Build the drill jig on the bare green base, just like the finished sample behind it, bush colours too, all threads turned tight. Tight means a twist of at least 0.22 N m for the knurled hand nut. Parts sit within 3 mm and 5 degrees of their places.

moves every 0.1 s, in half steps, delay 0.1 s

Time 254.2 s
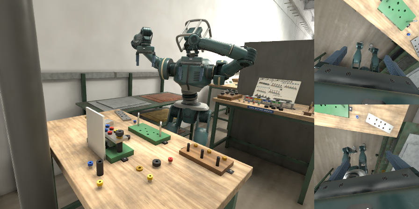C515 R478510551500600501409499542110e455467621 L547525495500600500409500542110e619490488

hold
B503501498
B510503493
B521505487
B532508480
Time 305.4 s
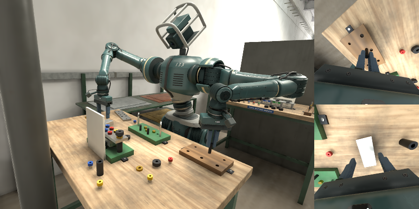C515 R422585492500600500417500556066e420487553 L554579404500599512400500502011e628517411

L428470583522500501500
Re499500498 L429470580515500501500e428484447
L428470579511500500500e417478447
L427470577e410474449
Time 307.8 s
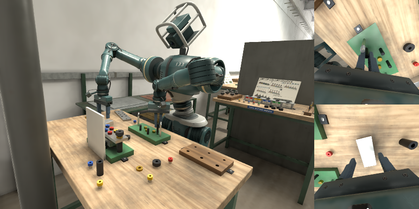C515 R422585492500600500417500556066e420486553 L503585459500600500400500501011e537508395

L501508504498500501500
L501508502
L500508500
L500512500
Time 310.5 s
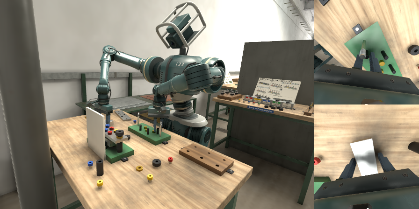C515 R422599493499600500417499555061e418492547 L504591459500600498400500502019e534512396

R500500500500500500460
R500500500500500500490
R500500500500500500490
R500500500500500500490
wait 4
R501476497500498500500 L500468500
R502460493502494499500 L497434497500500500517
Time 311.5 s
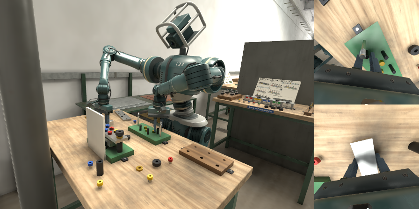C515 R422599493499600500417500555050e418492547 L504591459500600498400500502019e534512396

R500480489500492500500 L490412482
R501516491500494500500 L481410464
R500526494 L465426442e545452490
R499514498 L452450426
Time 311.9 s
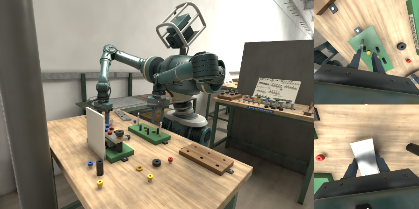C515 R422596491499600500414500552050e418491546 L501575456499600498400499502036e540503395

R500504500 L445472411499496498500
R500502500 L443488406499492498500
R500500500 L443496406500486500500
L441496406500482500500
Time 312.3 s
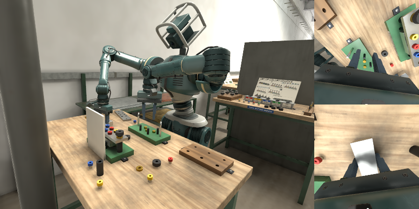C515 R422599491499600500414500552050e418492545 L490568438500600499400500499036e547500392

L441496406498480501500
L441496406498480501500e487500505
L441496406498478501500
L441494406500478500500
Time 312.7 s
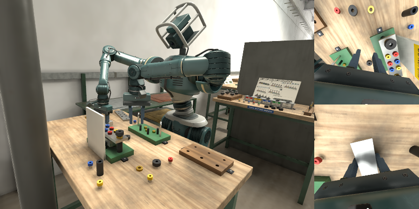C515 R422599491499600500414500552050e418492545 L478567419501600499401500485036e547502392

L442496408501480502500
L441496406499480503500
L441498406498478501500
L442504408500478500500
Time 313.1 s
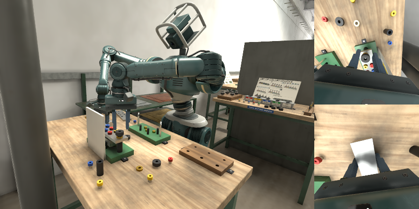C515 R422599491499600500414500552050e418493545 L466565399500600500404500470036e540504395

L445526418500480500500
L453546427498480501500
L469560454498484501500
L484562478498488501500
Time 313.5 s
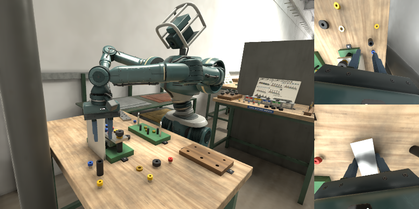C515 R422599491499600500414500552050e418493545 L454570382501600501410501456036e526510402

L494548494
L499526498
L498510501
hold
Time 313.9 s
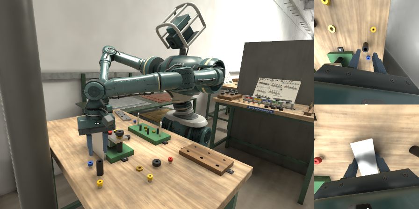C515 R422599491499600500414500552050e418493545 L452579379500600500413501451036e522516404

L501502502
hold
hold
hold
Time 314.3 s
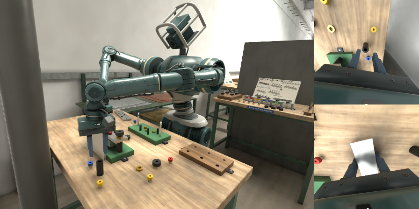C515 R422599491499600500414500552050e418493545 L453580379500600500413500451036e522516404

R500502500501500497516
hold
hold
R500500500500500500500
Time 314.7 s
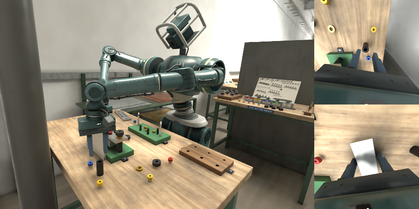C515 R422599491500600500414500552064e418493545 L453580379500600500413500451036e522516404

hold
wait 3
R500480500
R500458500
R500440500 L500500500
